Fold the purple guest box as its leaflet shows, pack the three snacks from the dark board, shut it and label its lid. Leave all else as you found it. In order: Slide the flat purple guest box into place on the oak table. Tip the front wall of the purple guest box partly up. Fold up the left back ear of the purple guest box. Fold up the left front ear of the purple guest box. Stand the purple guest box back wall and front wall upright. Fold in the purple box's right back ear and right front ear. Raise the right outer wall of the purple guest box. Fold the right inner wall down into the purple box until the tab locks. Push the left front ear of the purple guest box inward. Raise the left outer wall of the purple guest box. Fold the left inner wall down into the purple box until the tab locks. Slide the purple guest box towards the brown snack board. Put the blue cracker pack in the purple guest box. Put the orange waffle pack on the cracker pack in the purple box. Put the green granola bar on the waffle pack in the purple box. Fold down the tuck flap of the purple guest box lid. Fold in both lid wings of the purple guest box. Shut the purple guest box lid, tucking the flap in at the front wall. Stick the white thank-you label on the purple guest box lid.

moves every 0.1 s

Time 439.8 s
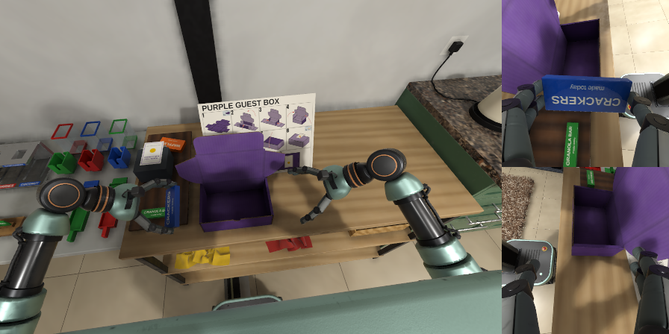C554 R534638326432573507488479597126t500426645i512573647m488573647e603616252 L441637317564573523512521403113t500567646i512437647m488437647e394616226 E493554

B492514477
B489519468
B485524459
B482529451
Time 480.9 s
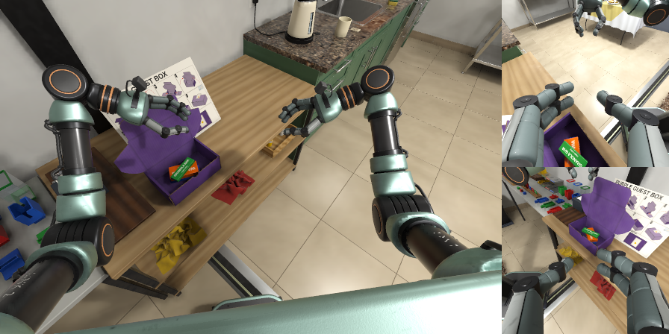C554 R526605368415553497489487599032t500475646i512524647m488524647e585609299 L455596359583553517512513402032t500525645i512476646m488476646e422607285 E493554

B531472554
L493511518 B537469563
B540468568
L494505506 B543467574
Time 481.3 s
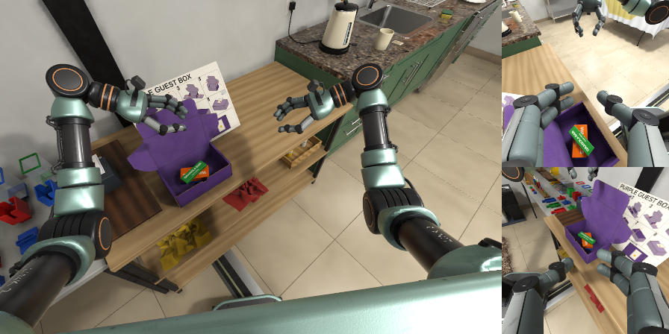C554 R521607371415552496489489599032t500475646i512524647m488524647e575607300 L451598362583553516512511401032t500525645i512476646m488476646e416605285 E493554

B544466579
B544464581
B540464579
B539464578
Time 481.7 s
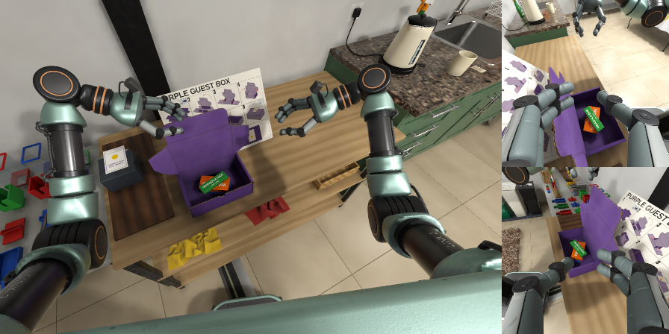C555 R523606364415553496488488599032t500475646i512524647m488524647e581609292 L452597355583553517512512401032t500525645i512476646m488476646e416607277 E493554

R503502503500500501500 B537467572
B534470565
L489505506499500499500 B533474558
B530479550
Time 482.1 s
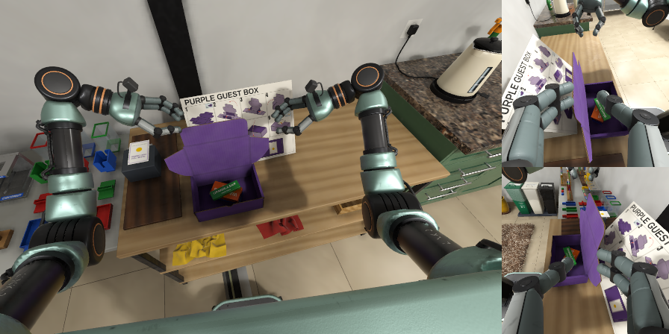C554 R519606368414552496488488599032t500475646i512524647m488524647e571608301 L448597359583553517512512401032t500525645i512476646m488476646e409606281 E493554

B524483539
B517487527
B509492515
hold
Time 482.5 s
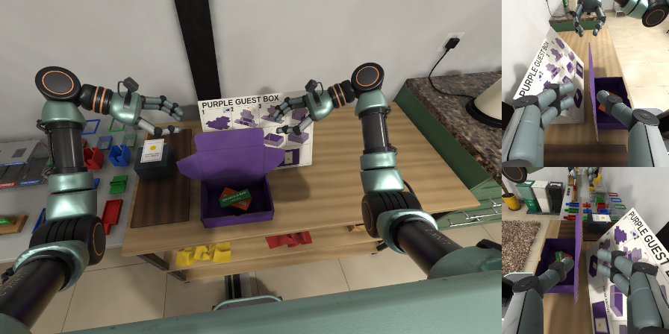C554 R519606367415552496488489599032t500475646i512524647m488524647e573608296 L449597359583553516512511401032t500525645i512476646m488476646e411606280 E493554

hold
hold
hold
hold
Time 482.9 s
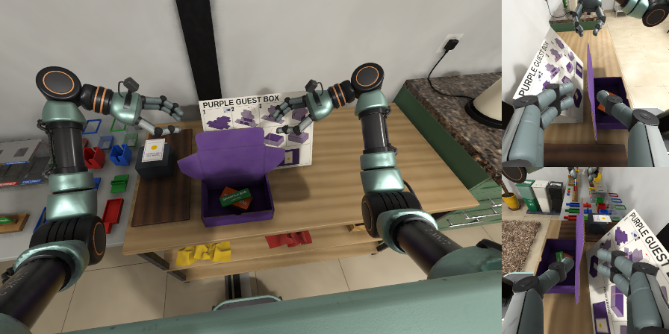C554 R520606368415552496488488599032t500475646i512524647m488524647e574608298 L449597359583553516512511401032t500525645i512476646m488476646e412606282 E493554

hold
hold
hold
hold
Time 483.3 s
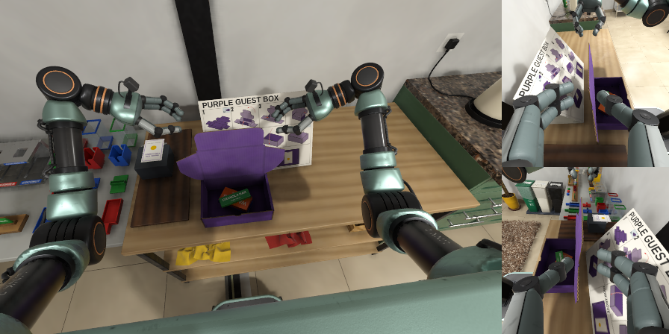C554 R519606368415552496488488599032t500475646i512524647m488524647e574608297 L449597359583553516512511401032t500525645i512476646m488476646e412605281 E493554

hold
L499515495
L498528491500499500500
L498521492
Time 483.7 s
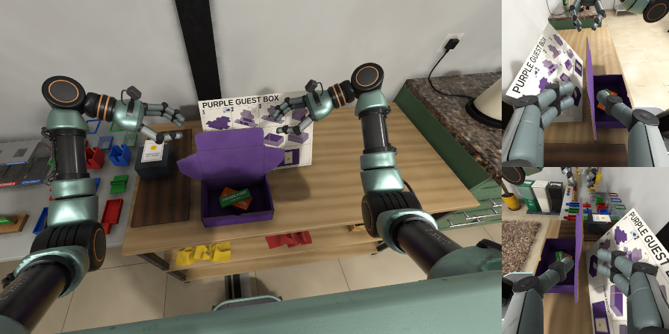C554 R519606368415552496488488599032t500475646i512524647m488524647e574608297 L448604358583553517513511401032t500525645i512476646m488476646e412608277 E493554

L499506496
hold
hold
hold
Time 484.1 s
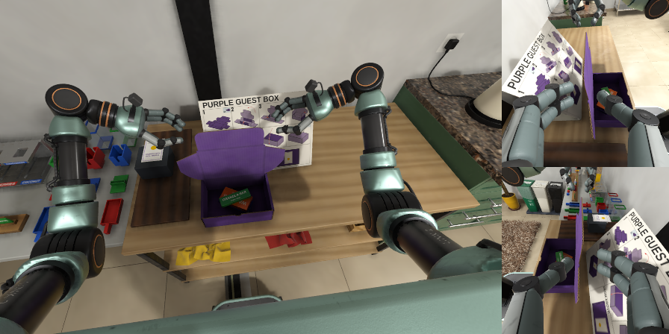C554 R519606368415552496488488599032t500475646i512524647m488524647e574608298 L448605357583553517513511401032t500525645i512476646m488476646e411609276 E493554

hold
L499498498
L498497498
L498497499
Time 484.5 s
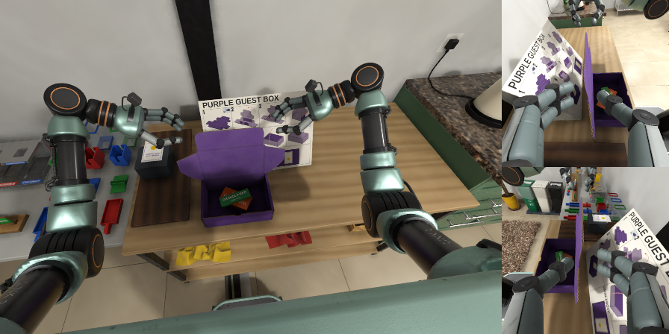C554 R519606368415552496488488599032t500475646i512524647m488524647e574608298 L448605357583553517513511401032t500525645i512476646m488476646e411609276 E493554

hold
hold
R489503496 L514507501
R479507492500499500500 L527515504
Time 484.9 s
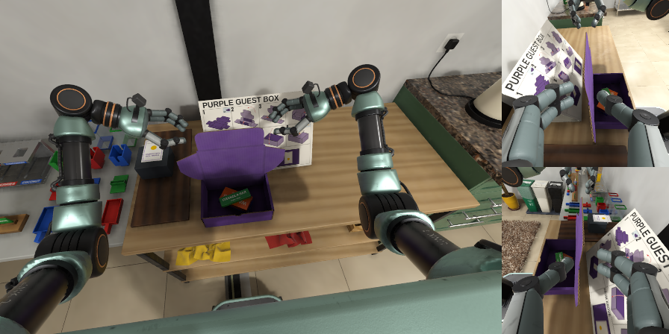C554 R516607367415552496488488599032t500475646i512524647m488524647e573609297 L452607358583553517513511401032t500525645i512476646m488476646e413610277 E493554

R477509493 L529517505
R480509495 L524514504
R482510497 L514508501
R484509497
